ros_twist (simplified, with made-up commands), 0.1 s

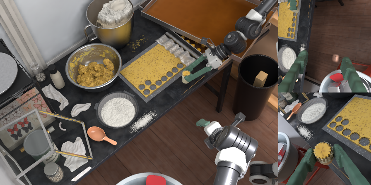R 502 -406 870, 76 29 -58, 16 -95 -26, 36. L 427 -53 1013, 18 -52 -83, -60 61 -51, 70. Camera 523 519 2186, 12 -53 -84, -99 -10 -8

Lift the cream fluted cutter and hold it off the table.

right_twist: {linear: {x: 0.077, y: 0.237, z: 0.086}, angular: {x: 1.11, y: 0.10, z: 0.06}}
right_gripper: {position: 0.032}
left_twist: {linear: {x: 0.110, y: 0.023, z: -0.028}, angular: {x: -1.01, y: 0.38, z: 0.77}}
left_gripper: {position: 0.070}
